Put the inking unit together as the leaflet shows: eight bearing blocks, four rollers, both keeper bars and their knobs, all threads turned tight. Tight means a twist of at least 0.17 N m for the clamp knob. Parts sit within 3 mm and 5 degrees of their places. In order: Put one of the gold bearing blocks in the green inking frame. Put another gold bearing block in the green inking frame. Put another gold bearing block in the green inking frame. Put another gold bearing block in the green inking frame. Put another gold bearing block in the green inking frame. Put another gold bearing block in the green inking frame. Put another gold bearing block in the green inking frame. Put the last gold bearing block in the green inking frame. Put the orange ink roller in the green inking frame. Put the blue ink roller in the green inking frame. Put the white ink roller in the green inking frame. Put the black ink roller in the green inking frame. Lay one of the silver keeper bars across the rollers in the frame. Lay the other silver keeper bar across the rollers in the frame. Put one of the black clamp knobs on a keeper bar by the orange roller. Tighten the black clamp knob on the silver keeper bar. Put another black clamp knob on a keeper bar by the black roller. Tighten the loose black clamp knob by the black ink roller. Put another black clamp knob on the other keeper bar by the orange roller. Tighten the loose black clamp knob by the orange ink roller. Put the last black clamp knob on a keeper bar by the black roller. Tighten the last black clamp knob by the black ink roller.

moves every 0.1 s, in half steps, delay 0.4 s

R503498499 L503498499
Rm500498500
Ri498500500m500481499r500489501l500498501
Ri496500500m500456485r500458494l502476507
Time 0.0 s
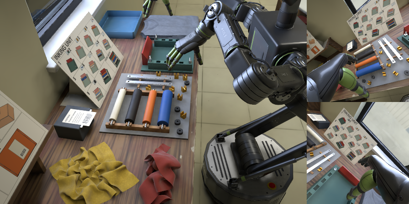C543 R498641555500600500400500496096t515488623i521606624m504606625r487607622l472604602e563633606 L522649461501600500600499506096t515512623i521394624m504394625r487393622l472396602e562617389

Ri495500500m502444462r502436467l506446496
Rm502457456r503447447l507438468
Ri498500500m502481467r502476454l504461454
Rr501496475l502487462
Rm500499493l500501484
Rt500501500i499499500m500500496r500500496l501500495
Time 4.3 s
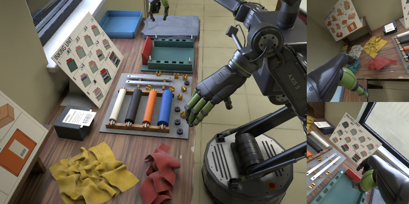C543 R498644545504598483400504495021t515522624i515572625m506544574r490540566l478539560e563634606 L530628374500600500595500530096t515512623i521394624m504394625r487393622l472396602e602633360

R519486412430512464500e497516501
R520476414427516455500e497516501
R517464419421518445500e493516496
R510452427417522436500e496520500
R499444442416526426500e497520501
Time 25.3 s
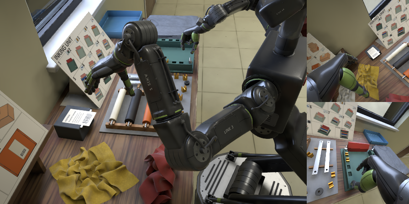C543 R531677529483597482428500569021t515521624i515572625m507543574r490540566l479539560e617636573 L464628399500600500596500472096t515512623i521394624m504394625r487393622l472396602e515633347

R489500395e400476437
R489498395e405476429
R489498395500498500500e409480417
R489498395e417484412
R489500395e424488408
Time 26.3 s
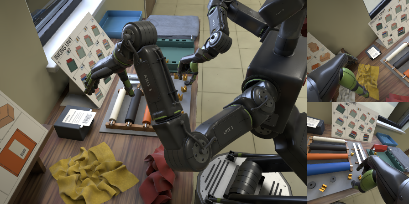C543 R524677471483597483427500569021t515521624i515572625m507543574r490540566l479539560e566624540 L464628399500600500596500472096t515512623i521394624m504394625r487393622l472396602e515633347

R498558464e473546459
R501546487498498499500e483542481
R502528497e491530492
R502512501e495520497
Re498508496
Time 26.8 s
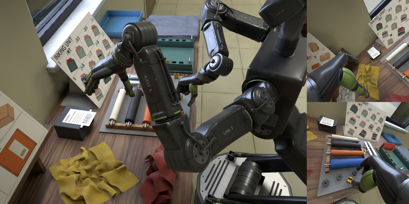C543 R521688448483597483427500569021t515521624i515572625m507543574r490540566l479539560e553627514 L464628399500600500596500472096t515512623i521394624m504394625r487393622l472396602e514633347

hold
hold
hold
hold
R502498504
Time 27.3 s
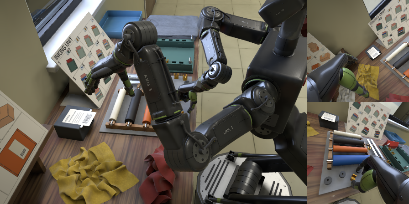C543 R521692447484597482427500568021t515521624i515572625m507543574r490540566l479539560e552631513 L464628399500600500596500472096t515512623i521394624m504394625r487393622l472396602e514633347

hold
hold
R502498501
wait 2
R500512500t500505500i500495500e495522497
R499526497e490548497
R499530497i500495500e491546495
R500524500502502501500t500504500i500494500e493536492
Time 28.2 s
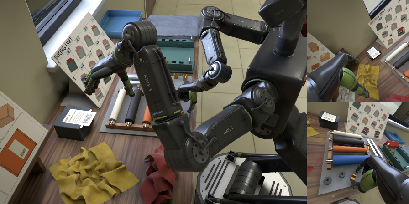C543 R521692448484597482427500568021t515521624i515572625m507543574r490540566l479539560e552631514 L464628399500600500596500472096t515512623i521394624m504394625r487393622l472396602e514633347

R502518501t500504500i500495500e495532493
R504512500i500494500e497530498
Rt500504500i501494500
R502500501t500504500i501494500
Rt500502500i501496499
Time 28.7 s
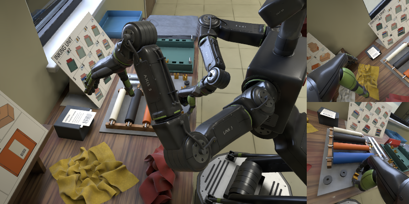C543 R520699447484597483427500569011t515528624i515564626m507543574r490540566l479539560e550641513 L464628399500600500596500472096t515512623i521394624m504394625r487393622l472396602e514633347

Rt500508498i501491497m500500499r500501499l500501498
R502496501499498502500t501515495i502485494m500500497r500500497l500500497
R502478504497494501500t501517494i502483493l501500497
R500456512496492500500t502518494i503482493m500500497r500500497l501500497
R500444537493488500500i503483494m500500497r500500497
R500444564493484500500m500500497l500500498
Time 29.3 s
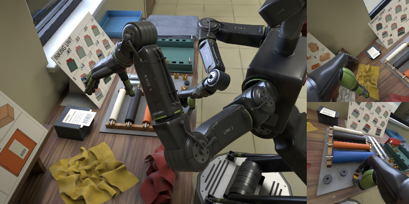C543 R520700447484597483427500568007t515529625i516560626m507544573r491540565l479539559e550643514 L464628399500600500596500472096t515512623i521394624m504394625r487393622l472396602e515632347

R496460588493484500500m500500497r499500497l500500498
R494478598494484499500e563492610
R494490603494484499500m500500497r500501497l500501498
R496494602494482499500
R496496602494482499500
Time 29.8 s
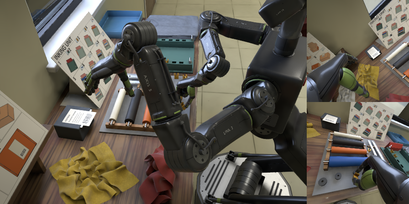C543 R520689457486596477420503560006t515530624i516560626m507544569r491540561l479539555e558639532 L464628399500600500596500472096t515512623i521394624m504394625r487393622l472396602e514632347

R496498602494484499500m500500497r499501498l500501499
R494498603494484499500e593512567
R494496603494484499500
R494496603494484499500m500501499r500502499l500501499
R496498602494484499500
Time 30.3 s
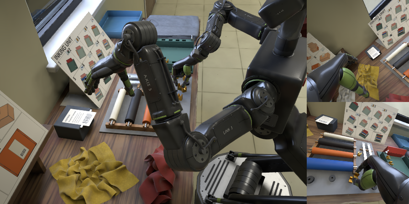C543 R518687484491595469412507547006t515530624i516560626m507544565r491541558l479540552e581643559 L464628399500600500596500472096t515512623i521394624m504394625r487393622l472396602e514633347

R496496602494484499500
R495496601494484499500
R493498595494482499500
R496500588494482499500
R499504566495482497500
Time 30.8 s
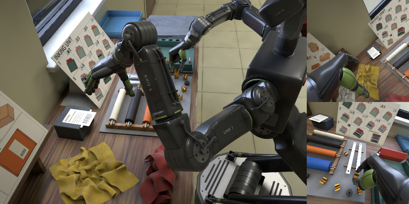C543 R517686511498593462406511532007t515530624i516560626m507545563r490543556l478542551e603646570 L464628399500600500596500472096t515512623i521394624m504394625r487393622l472396602e515633347

R498506543497484498500
R500502521498490499500
hold
hold
hold
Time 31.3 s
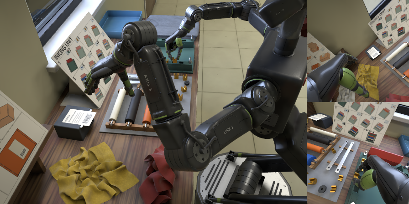C543 R515687532506590457403514518007t515530624i516560626m507545563r490543556l478542551e609649572 L464628399500600500596500472096t515512623i521394624m504394625r487393622l472396602e515633347

hold
hold
R500506500500502500500e500498500
R496510502e494496499
R494508506498502499500
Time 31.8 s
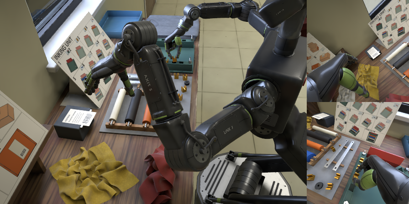C543 R515687535508590457402515513007t515530624i516560626m507545563r490543556l478542551e609650572 L464628399500600500596500472096t515512623i521394624m504394625r487393622l472396602e515633347

R496502507502502501500
R501502503510500506500
R505502496520500514500
R509504489527500518500
R510504487528500519500
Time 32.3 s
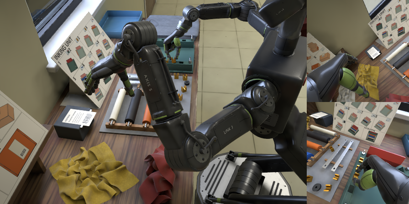C543 R514689536508590456402516515007t515530624i516559626m507545563r490543556l478542551e608650572 L464628399500600500596500472096t515512623i521394624m504394625r487393622l472396602e515633347

R508502491519500511500
R505500496507500504500
hold
hold
hold
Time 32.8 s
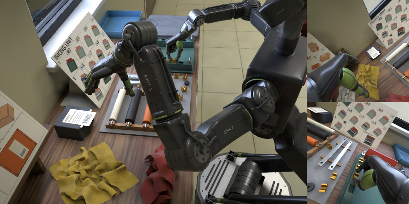C543 R515691534496597475401501516007t516530624i516559626m507545563r490543556l478542551e611649573 L464628399500600500596500472096t515512623i521394624m504394625r487393622l472396602e515633347

hold
hold
R503498499
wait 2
Rt501509498i501491498
Rt501500500i500499500
R503496499t500498500i500502500
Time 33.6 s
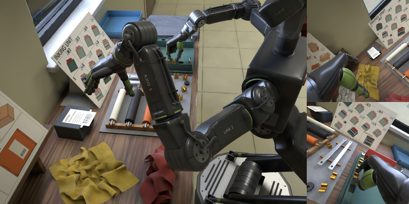C543 R515691534496597476401500516007t516530624i516559626m507545563r490543556l478542551e611649573 L464628399500600500596500472096t515512623i521394624m504394625r487393622l472396602e515633347

R503494499t500496500i500504499
R503490499t500490500i500512499m500500502r500499502l500499501
R506488497t500490500i500512499m500497504r500497503l501497503
R515484481505492499500t500495500i500508500m499499507r500498506l500499504
R525482461512486500500t499500500m499500506r500499504l500499503
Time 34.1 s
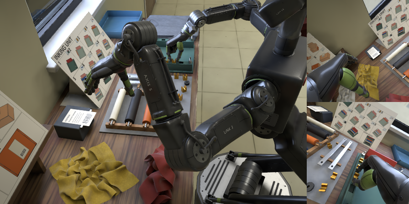C543 R515691534496597476401500516010t516528624i516561626m507545563r490543556l478542551e611649573 L464628399500600500596500472096t515512623i521394624m504394625r487393622l472396602e515633347

R535488435514480499500m499500506r500500503l500501504
R544498419517478498500m500500505r500501504l501499504e482480494
R545510422517478498500m500500502l501499504
R541522433516478500500m500501502r500500502
R526526455516478500500r500500502
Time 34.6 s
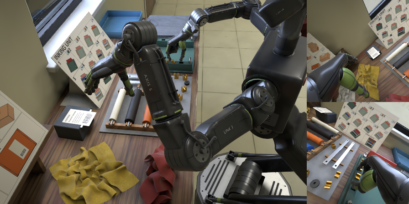C543 R518688528498598481400499509023t515520624i515573625m506544570r490541561l478540555e610647573 L464628399500600500596500472096t515512623i521394624m504394625r487393622l472396602e515633347

R512526479516480500500r500499501
R504514493509486501500m500500501
hold
hold
hold
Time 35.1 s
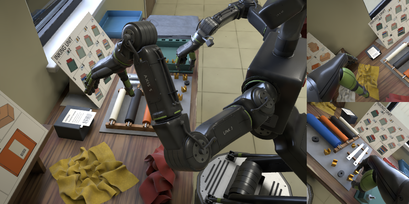C543 R527692512501600497401500489022t515521624i516573625m506544574r490541565l479539559e605645571 L464628399500600500596500472096t515512623i521394624m504394625r487393622l472396602e514633348

hold
R503510502t500505500i499496500
R503522502500502500500
R503526502i499495500
R502520501t500504500i500495500
R502514501t500504500i500495500
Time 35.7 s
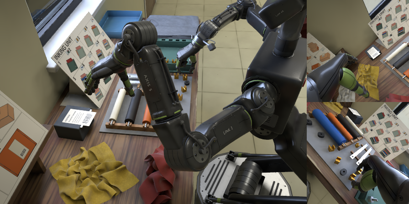C543 R528694511500600500401500485022t515521624i516573625m506544574r490540566l479539559e605646571 L464628399500600500596500472096t515512623i521394624m504394625r487393622l472396602e514633348

R502508501t500504500i500494500
Rt500504500i500494500
Rt500504500i501494500
Rt500504500i500498500
Rt500503499i501495498
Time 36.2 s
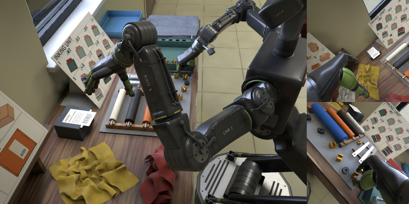C543 R528699512501600500401501485012t515528624i515567626m506544574r490540566l479539559e605649571 L464628399500600500596500472096t515512623i521394624m504394625r487393622l472396602e514633348

R502496501500502500500t501510497i502488496m500500497r500500498l500501498
R502478504497506498500t502516495i503482494r500500497l501500497
R499456509492512493500t502517494m500500497
R494440534490516490500t502518494m500500497r500500497l501500498
R491436559488520489500m500500497r500500497l500500498
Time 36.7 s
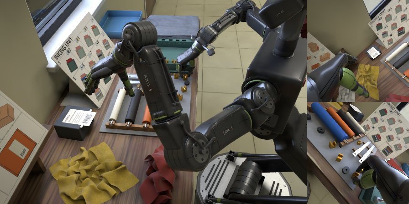C543 R528700512501600500401501486007t515530624i516561625m506544574r490540565l479539559e605649571 L464628399500600500596500472096t515512623i521394624m504394625r487393622l472396602e514633348

R488454581485520489500i503483494m500500497l500500498
R488480585485520489500m500500497r500500497l500500498
R489498570485520489500
R494504547487520490500t502516495m500500497r500501497l500501498e506500501
R498504524492512493500e506494501
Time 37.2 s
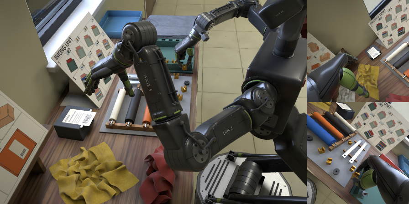C543 R526687522508599489400508501005t515532624i516561626m506544569r490540561l479539555e609644572 L464628399500600500596500472096t515512623i521394624m504394625r487393622l472396602e514633348

Rm500500497l500501498e500498500
hold
Rm500501498r499501499l500501499
R503500499502502501500
R500504500502506501500
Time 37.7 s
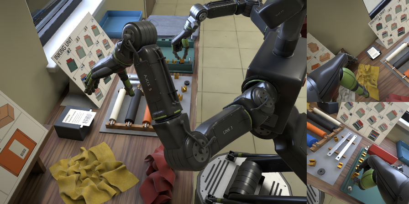C543 R524687533513597479402516512006t515532624i517561626m506544566r490541558l479540553e611644573 L464628399500600500596500472096t515512623i521394624m504394625r487393622l472396602e514633348

R498508503503510502500t503517495m500500499r500502499l500501499
R496508507
R496504507502502501500
R499504502510502506500
R505506496521500512500
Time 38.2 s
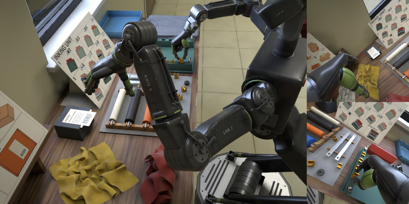C543 R524689533512597480403515517006t515532624i517561626m506545563r490542556l478541551e611644573 L464628399500600500596500472096t515512623i521394624m504394625r487393622l472396602e514633348

R509508489528500516500
R511510485529500517500
R507510488519500511500
hold
hold
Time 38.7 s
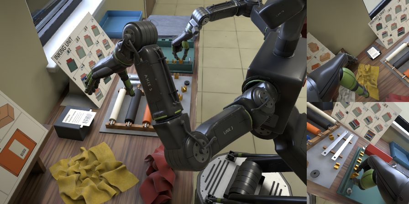C543 R524689534504600493402505519006t516530624i517560625m506545562r490543556l478542551e611644573 L464628399500600500596500472096t515512623i521394624m504394625r487393622l472396602e514633348

Rt504518494i501485494
hold
hold
R503496499
R503488499498500499500
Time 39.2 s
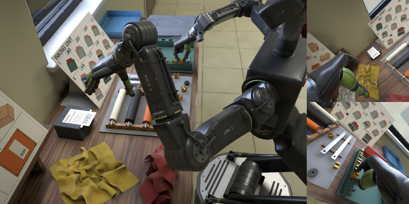C543 R524690533499600501402499520006t515531624i516560625m506545562r490543556l478542551e611644573 L464628399500600500596500472096t515512623i521394624m504394625r487393622l472396602e514633348

R501486503488500493500
R499488506477500487500e501488498
R498490508472500484500e497492498
R499490506474500485500
R500492504483500490500
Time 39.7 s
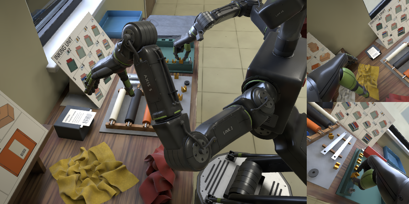C543 R524688533502600498402502519006t517531624i516560625m506545562r490543556l478542551e611644572 L464628399500600500596500472096t515512623i521394624m504394625r487393622l472396602e514633348

hold
hold
Rt500518494
R503498499502498501500
R503498499509492501500
